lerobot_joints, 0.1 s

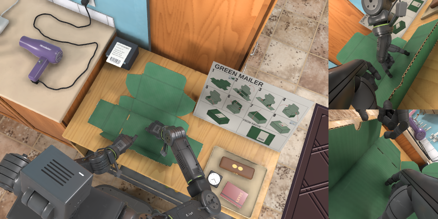R joints 35 33 -61 90 67 -50 -45, 466 -63 791, 11 0 -99, 14 99 1, 62, tips 13 -12 102, 12 88 104, 5 36 62, -8 34 55, -18 33 50. L joints -5 19 -51 123 -29 -64 38, 368 11 844, 32 0 -95, -89 34 -30, 28, tips 12 -12 90, 13 -69 91, 5 -37 62, -8 -34 55, -18 -33 50. Torso joints 773. Base. Camera 86 -252 2230, 33 13 -94, 41 -91 2
{"right_j1.pos": 35.1, "right_j2.pos": 33.3, "right_j3.pos": -61.2, "right_j4.pos": 90.1, "right_j5.pos": 67.3, "right_j6.pos": -50.1, "right_j7.pos": -45.3, "right_grip.pos": 77, "right_thumb_x.pos": 12.5, "right_thumb_y.pos": -12.3, "right_thumb_z.pos": 102.4, "right_index_x.pos": 12.0, "right_index_y.pos": 87.6, "right_index_z.pos": 103.8, "right_middle_x.pos": 5.0, "right_middle_y.pos": 36.5, "right_middle_z.pos": 62.4, "right_ring_x.pos": -8.5, "right_ring_y.pos": 33.5, "right_ring_z.pos": 55.3, "right_little_x.pos": -17.9, "right_little_y.pos": 32.6, "right_little_z.pos": 50.5, "left_j1.pos": -4.7, "left_j2.pos": 19.4, "left_j3.pos": -51.4, "left_j4.pos": 123.5, "left_j5.pos": -28.6, "left_j6.pos": -63.9, "left_j7.pos": 37.6, "left_grip.pos": 35, "left_thumb_x.pos": 11.8, "left_thumb_y.pos": -11.9, "left_thumb_z.pos": 90.1, "left_index_x.pos": 12.9, "left_index_y.pos": -68.7, "left_index_z.pos": 91.3, "left_middle_x.pos": 5.3, "left_middle_y.pos": -36.7, "left_middle_z.pos": 62.1, "left_ring_x.pos": -8.4, "left_ring_y.pos": -33.6, "left_ring_z.pos": 55.3, "left_little_x.pos": -18.2, "left_little_y.pos": -32.7, "left_little_z.pos": 50.3, "t1.pos": 772.8, "forward.pos": 0.0, "left.pos": 0.0, "turn_left.pos": 0.0}

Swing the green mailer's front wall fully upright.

{"right_j1.pos": 34.8, "right_j2.pos": 32.9, "right_j3.pos": -61.6, "right_j4.pos": 88.7, "right_j5.pos": 67.5, "right_j6.pos": -49.8, "right_j7.pos": -46.3, "right_grip.pos": 58, "right_thumb_x.pos": 16.5, "right_thumb_y.pos": -4.4, "right_thumb_z.pos": 104.5, "right_index_x.pos": 15.3, "right_index_y.pos": 75.5, "right_index_z.pos": 106.8, "right_middle_x.pos": 4.9, "right_middle_y.pos": 36.9, "right_middle_z.pos": 62.3, "right_ring_x.pos": -8.6, "right_ring_y.pos": 33.6, "right_ring_z.pos": 55.2, "right_little_x.pos": -17.1, "right_little_y.pos": 32.5, "right_little_z.pos": 50.1, "left_j1.pos": 0.1, "left_j2.pos": 18.9, "left_j3.pos": -50.3, "left_j4.pos": 121.4, "left_j5.pos": -24.6, "left_j6.pos": -63.9, "left_j7.pos": 36.4, "left_grip.pos": 32, "left_thumb_x.pos": 10.6, "left_thumb_y.pos": -13.2, "left_thumb_z.pos": 88.5, "left_index_x.pos": 12.6, "left_index_y.pos": -68.6, "left_index_z.pos": 90.9, "left_middle_x.pos": 5.0, "left_middle_y.pos": -36.7, "left_middle_z.pos": 61.4, "left_ring_x.pos": -7.9, "left_ring_y.pos": -33.7, "left_ring_z.pos": 55.3, "left_little_x.pos": -17.5, "left_little_y.pos": -32.9, "left_little_z.pos": 49.6, "t1.pos": 772.8, "forward.pos": 0.0, "left.pos": 0.0, "turn_left.pos": 0.0}
